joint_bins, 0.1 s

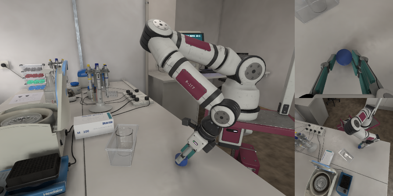R joints -115 -68 -124 143 -101 82 5, 518 -183 36, -17 -47 -87, -94 33 1, 45. Torso joints 407. Camera 1043 -111 431, -88 -37 -30, -39 92 0

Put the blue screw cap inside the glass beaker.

128 128 128 128 128 128 128 76 128
